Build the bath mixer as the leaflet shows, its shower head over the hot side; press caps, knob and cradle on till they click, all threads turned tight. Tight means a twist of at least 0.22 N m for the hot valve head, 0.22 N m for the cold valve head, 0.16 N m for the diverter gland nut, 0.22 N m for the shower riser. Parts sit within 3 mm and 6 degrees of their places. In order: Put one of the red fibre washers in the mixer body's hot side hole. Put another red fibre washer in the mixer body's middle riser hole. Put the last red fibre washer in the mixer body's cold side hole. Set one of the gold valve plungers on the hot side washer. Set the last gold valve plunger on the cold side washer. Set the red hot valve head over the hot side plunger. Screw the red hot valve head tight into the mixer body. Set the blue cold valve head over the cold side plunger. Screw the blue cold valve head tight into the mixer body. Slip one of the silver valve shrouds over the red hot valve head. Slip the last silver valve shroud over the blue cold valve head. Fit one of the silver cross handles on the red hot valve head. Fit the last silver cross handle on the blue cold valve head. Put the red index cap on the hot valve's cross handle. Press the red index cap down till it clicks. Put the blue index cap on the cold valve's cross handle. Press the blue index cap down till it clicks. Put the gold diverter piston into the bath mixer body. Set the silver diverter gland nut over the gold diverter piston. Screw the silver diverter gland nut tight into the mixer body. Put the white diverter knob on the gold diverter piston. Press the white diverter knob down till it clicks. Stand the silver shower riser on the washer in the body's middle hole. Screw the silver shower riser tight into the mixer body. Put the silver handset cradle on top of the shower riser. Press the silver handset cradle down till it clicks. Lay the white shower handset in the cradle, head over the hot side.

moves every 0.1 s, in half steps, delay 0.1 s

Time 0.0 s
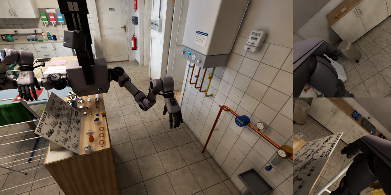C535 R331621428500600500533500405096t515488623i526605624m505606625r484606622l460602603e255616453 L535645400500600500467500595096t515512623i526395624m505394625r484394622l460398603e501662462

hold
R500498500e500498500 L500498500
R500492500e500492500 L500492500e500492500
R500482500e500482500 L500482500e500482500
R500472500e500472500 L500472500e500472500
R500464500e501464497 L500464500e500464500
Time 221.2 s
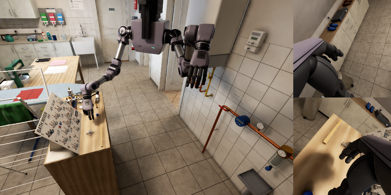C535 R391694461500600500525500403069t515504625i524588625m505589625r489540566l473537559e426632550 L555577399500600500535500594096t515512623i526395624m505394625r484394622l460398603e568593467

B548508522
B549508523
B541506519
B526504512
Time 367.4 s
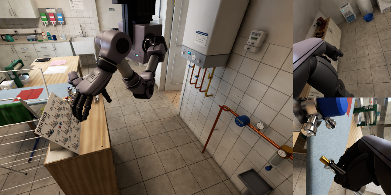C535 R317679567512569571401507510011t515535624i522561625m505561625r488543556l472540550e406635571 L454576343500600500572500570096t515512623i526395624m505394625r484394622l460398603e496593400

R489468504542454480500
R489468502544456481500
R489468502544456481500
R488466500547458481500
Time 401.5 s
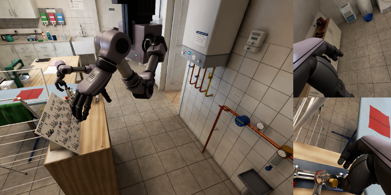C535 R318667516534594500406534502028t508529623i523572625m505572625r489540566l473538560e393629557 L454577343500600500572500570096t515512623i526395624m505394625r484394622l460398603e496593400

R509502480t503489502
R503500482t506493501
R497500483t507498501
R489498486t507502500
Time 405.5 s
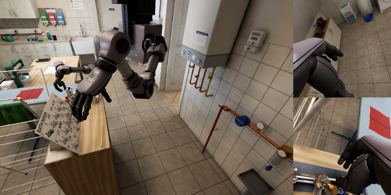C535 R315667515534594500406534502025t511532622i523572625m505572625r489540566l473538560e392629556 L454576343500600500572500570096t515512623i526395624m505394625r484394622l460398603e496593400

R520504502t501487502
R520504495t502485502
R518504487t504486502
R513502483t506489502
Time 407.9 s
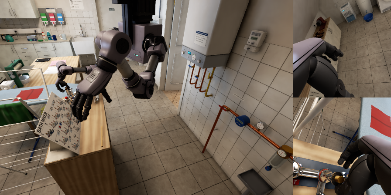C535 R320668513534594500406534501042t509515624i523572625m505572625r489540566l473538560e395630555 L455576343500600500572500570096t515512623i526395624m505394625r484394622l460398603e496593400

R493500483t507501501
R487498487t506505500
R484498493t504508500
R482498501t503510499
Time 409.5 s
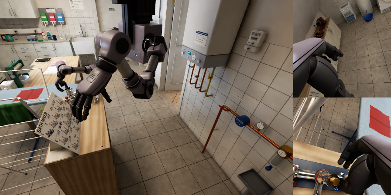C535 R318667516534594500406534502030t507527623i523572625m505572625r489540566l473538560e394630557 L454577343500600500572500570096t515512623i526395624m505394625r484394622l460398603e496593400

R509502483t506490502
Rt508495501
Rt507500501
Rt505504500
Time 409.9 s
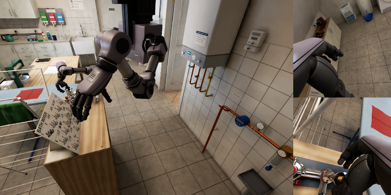C535 R319668513534594500406534501044t513513625i523572625m505572625r489540566l473538560e395631555 L455576343500600500572500570096t515512623i526395624m505394625r484394622l460398603e496593400

Rt504506500
R500500496t503507500
R497500490t502508500
R492498486t502509499
R486498488t501510499
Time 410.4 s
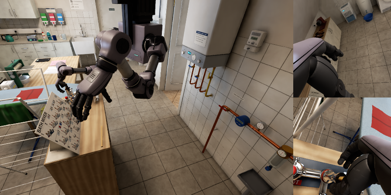C535 R320668512534594500406534501043t516515625i523572625m505572625r489540566l473538560e395630553 L455576343500600500572500570096t515512623i526395624m505394625r484394622l460398603e496593400

R482498492t501511499
R479498501t499511499
R479498508t498512498
R480498514t497511498
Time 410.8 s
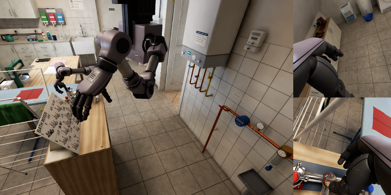C535 R317668510534594499406534501040t519517625i523572625m505572625r489540566l473538560e393629551 L455576342500600500572500570096t515512623i526395624m505394625r484394622l460398603e496593400

R484496521t495512498
R492498526t493509498
R500502528t490504499
R509506523t490497500
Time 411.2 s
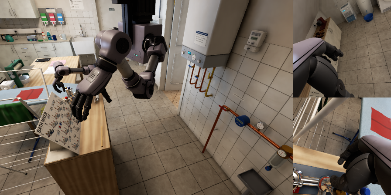C535 R314667512534594499406534502025t520533622i523572625m505572625r489540566l473538560e392628553 L454576342500600500572500570096t515512623i526395624m505394625r484394622l460398603e496593400

R515506517t492492502
R518504510t495488502
R521502508499500503500t497486502
R526500512499500510500t500486502
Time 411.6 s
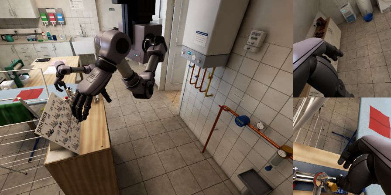C535 R316667516534594500406534502027t510530623i523572625m505572625r489540566l473538560e393630557 L454576343500600500572500570096t515512623i526395624m505394625r484394622l460398603e496593400

R528496509501500521500t502488502
R532488491502500534500t504495501
R530482475500500539500t504501500
R523480477501500537500t503504500
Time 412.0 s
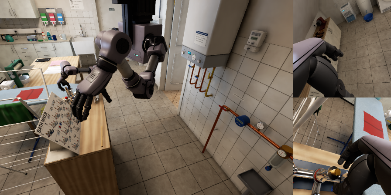C535 R321666516520598500402520502040t511517625i523572625m505572625r489540566l473538560e401634561 L454576343500600500572500570096t515512623i526395624m505394625r484394622l460398603e496593400

R512484486500500528500t502503500
Rt501502500
R501498497
hold
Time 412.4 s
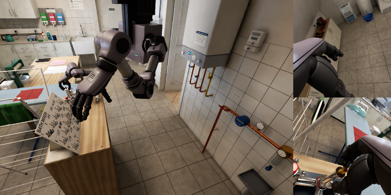C535 R324663513500600500400500502037t515521624i523572625m505572625r489540566l473538560e411638559 L455576343500600500572500570096t515512623i526395624m505394625r484394622l460398603e496593400

hold
R487510501501500495500
R473520502500500488500
R470516497500500484500
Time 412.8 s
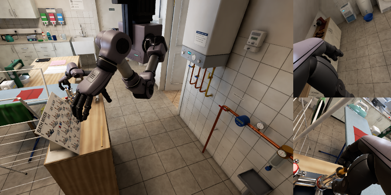C535 R322665513503600500400503502036t515521624i523572625m505572625r489540566l473538560e408637559 L455576343500600500572500570096t515512623i526395624m505394625r484394622l460398603e496593400

R481508491499500482500
R481504488499500482500
R479502489500500481500t501506499
R478502494500500481500t502509499
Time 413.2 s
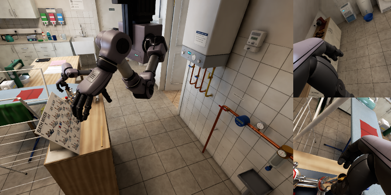C535 R319667511516599500401516502044t513514625i523572625m505572625r489540566l473538560e401634554 L455576343500600500572500570096t515512623i526395624m505394625r484394622l460398603e496593400

R477500500499500482500t502512499
R477500509499500482500t501515499
R478498513500500484500t500518498
R482498520502500487500t498520498
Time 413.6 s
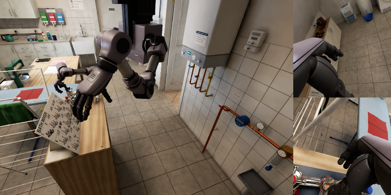C535 R316668510530595499405530502047t518510625i523572625m505572625r489540566l473538560e394630552 L455576342500600500572500570096t515512623i526395624m505394625r484394622l460398603e496593400

R486496524t496523497
R490494527501498497500t494525497
R495494526t493527496
R499494526t491528496
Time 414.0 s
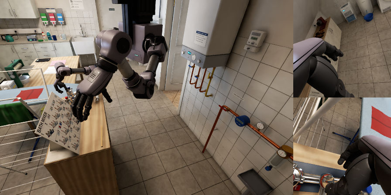C535 R317668512534594498406534502045t525512625i523572625m505572625r489540566l473538560e393629554 L455576342500600500572500570096t515512623i526395624m505394625r484394622l460398603e496593400

R501496525t489528495
R502496520t487526495
R502498515t486524494
R500498512t485522494
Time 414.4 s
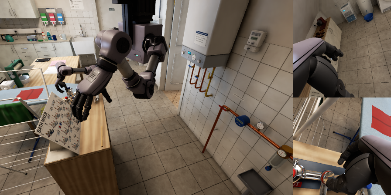C535 R319668512534594498406534502035t525523624i523572625m505572625r489540566l473538560e395630555 L455576342500600500572500570096t515512623i526395624m505394625r484394622l460398603e496593400

R498500508t486519495
R493500504t486517495
R488500503t486515496
R483500503t488513496
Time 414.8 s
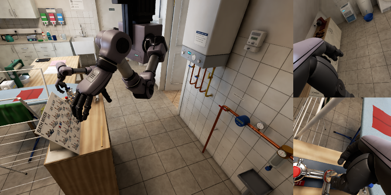C535 R320668511534594499406534502031t519527624i523572625m505572625r489540566l473538560e395631553 L455576342500600500572500570096t515512623i526395624m505394625r484394622l460398603e496593400

R481498504t490513496
R490496499502498508500t492514496
R504494495501498518500t493515496
R517488509499498531500
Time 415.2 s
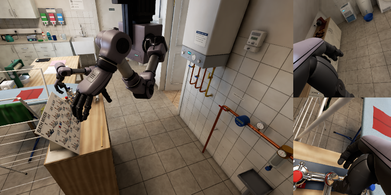C535 R319668509533594499406533502035t512523624i523572625m505572625r489540566l473538560e395631550 L455576342500600500572500570096t515512623i526395624m505394625r484394622l460398603e496593400

R523482523501498541500t498512497
R522478529501500541500t499507498
R515476526502500534500t497501499
R503480517500498519500t498500499
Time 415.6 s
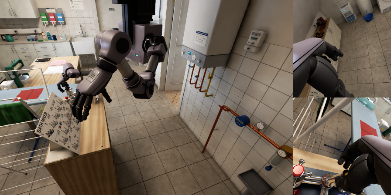C535 R323665511506600500400506502026t511531623i523572625m505572625r489540566l473538560e410638558 L455576343500600500572500570096t515512623i526395624m505394625r484394622l460398603e496593400

R499490503500498507500t500499500
Rt502497501
Rt503497501
Rt504496501
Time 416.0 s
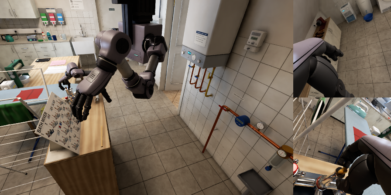C535 R323663513500600500400500502029t510529623i523572625m505572625r489540566l473538560e411638559 L454576343500600500572500570096t515512623i526395624m505394625r484394622l460398603e496593400

Rt504495501
R494506501501500497500t503495501
R481514504499500491500
R474518499499500487500
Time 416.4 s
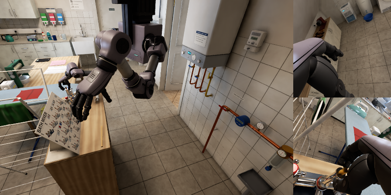C535 R323664512501600500400501501034t514524624i523572625m505572625r489540566l473538560e411638559 L454576343500600500572500570096t515512623i526395624m505394625r484394622l460398603e496593400

R477512493500500484500t500499500
R481506488500500481500
R479502489500500481500
R477502493500500481500t501506499
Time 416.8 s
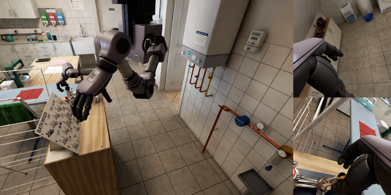C535 R319667511514599500401514501042t514515625i523572625m505572625r489540566l473538560e402634555 L455576343500600500572500570096t515512623i526395624m505394625r484394622l460398603e496593400

R477500497499500482500t502510499
R476500503499500482500t503514499
R475498508499500482500t503518499
R478496513501500486500t501522498
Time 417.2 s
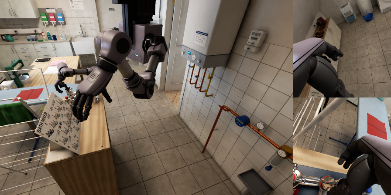C535 R317668511528596499404528501050t516507625i523572625m505572625r489540566l473538560e395630553 L455576343500600500572500570096t515512623i526395624m505394625r484394622l460398603e496593400

R482494520501500490500t500526498
R485492523t498530497
R488492523t495532496
R493492523500500500500t494534495
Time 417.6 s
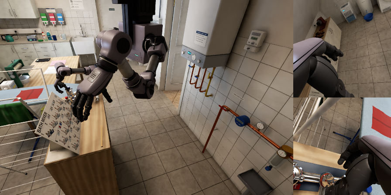C535 R317669512534594499406534501050t522508625i523572625m505572625r489540566l473538560e393629554 L455576342500600500572500570096t515512623i526395624m505394625r484394622l460398603e496593400

R497492523t493535494
R500494519t493535493
R499494514t489533492
R496496509t490530492
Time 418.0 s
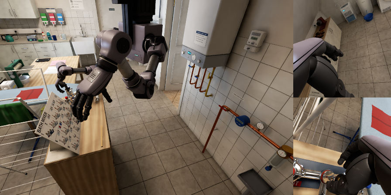C535 R319668513534594499406534502038t524519625i523572625m505572625r489540566l473538560e395631555 L455576342500600500572500570096t515512623i526395624m505394625r484394622l460398603e496593400

R496498505t489528492
R492498502t489526492
R487498498t490525493
R481498500t492523493
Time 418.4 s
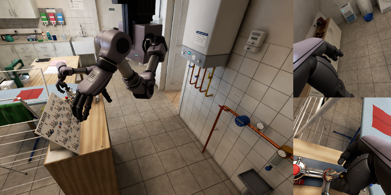C535 R321668511535594499406535502032t516525624i523572625m505572625r489540566l473538560e395631553 L455576342500600500572500570096t515512623i526395624m505394625r484394622l460398603e496593400

R475496501t494522494
R471496506t496522494
R467496508t498524494
R472494503501498506500
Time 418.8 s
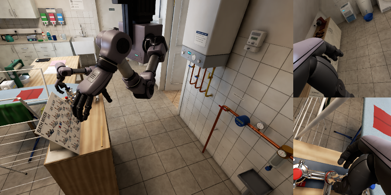C535 R319668510535594499406535502038t511520624i523572625m505572625r489540566l473538560e394630551 L455576342500600500572500570096t515512623i526395624m505394625r484394622l460398603e496593400

R482490492501498513500t500530493
R500486493500498523500
R529488510500498532500t499516494
R547488521499498538500t503486504
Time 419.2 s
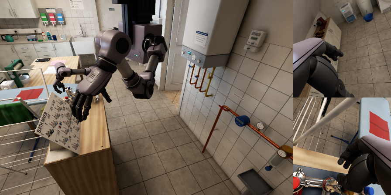C535 R317666509523597500403523502012t511545618i523572625m505572625r489540566l473538560e400634552 L454576343500600500572500570096t515512623i526395624m505394625r484394622l460398603e495593400

R539482526501500537500t501474507
R527484526501500530500t499465509
Rt494460508
R515504514t491457507
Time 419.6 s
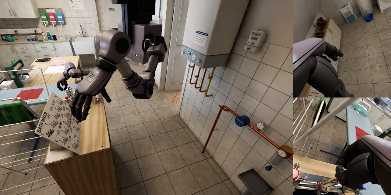C535 R322662511499600499400499501013t523544618i523572625m505572625r489540566l473538560e410638558 L454576342500600500572500570096t515512623i526395624m505394625r484394622l460398603e496593400

Rt490460504
Rt492470502
Rt499505500
Rt502517500
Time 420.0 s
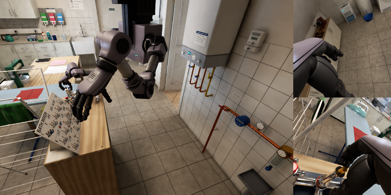C535 R323663513500600500400500502056t512502624i523572625m505572625r489540566l473538560e411638560 L454576343500600500572500570096t515512623i526395624m505394625r484394622l460398603e496593400

Rt503518500
hold
hold
R500500500500478500500t500497500i500505500m500505500
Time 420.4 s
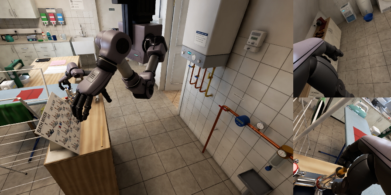C535 R323663513500600500400500502037t515520624i523572625m505572625r489540566l473538560e411638560 L454576343500600500572500570096t515512623i526395624m505394625r484394622l460398603e496593400

R500500500500454500500t500496500
R499500503500430500500
R500500500500414500500
R500500500500406500500
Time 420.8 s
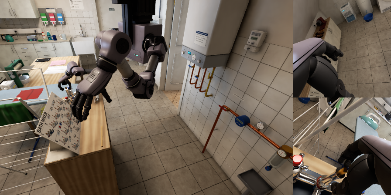C535 R323663513500600500404500473045t515517624i523577625m505577625r489540566l473538560e409636569 L454576343500600500572500570096t515512623i526395624m505394625r484394622l460398603e496593400

R500498500497406499500
R501498502496406498500
R499500503496408493500
R494506501491420473500
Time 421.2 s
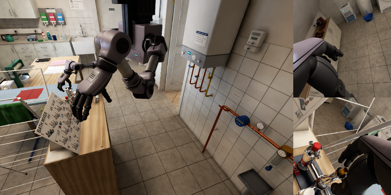C535 R324663513500600501442501419046t515517624i523577625m505577625r489540566l473538560e398626585 L454576343500600500572500570096t515512623i526395624m505394625r484394622l460398603e496593400

R488512503486436453500
R487530501486452448500
R493556500489468458500
R502572496494482474500
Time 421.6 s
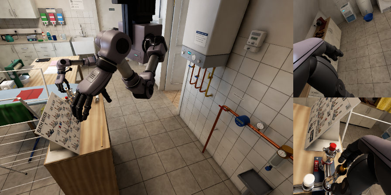C535 R323668513530595498490501401046t515517624i523577625m505577625r489540566l473538560e381618569 L454576343500600500572500570096t515512623i526395624m505394625r484394622l460398603e496593400

R503572498
R501562502
R500550500
R497530499
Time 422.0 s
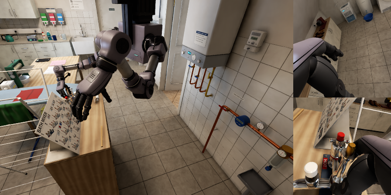C535 R323681513538593498495500400046t515517624i523577625m505577625r489540566l473538560e378617560 L454576343500600500572500570096t515512623i526395624m505394625r484394622l460398603e496593400

R500512500
hold
hold
R498500501500500500500t500502500m500499500
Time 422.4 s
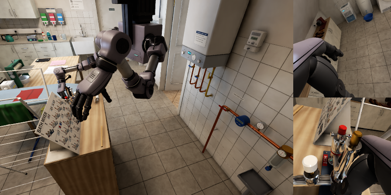C535 R323685513537593498495500400046t515517624i523577625m505577625r489540566l473538560e378617557 L454576343500600500572500570096t515512623i526395624m505394625r484394622l460398603e496593400

Rt500505500i500496500m500496500
Rt500505500m500495500
Rt500504500i500496500m500495500
Rt500504500i500496500m500495500
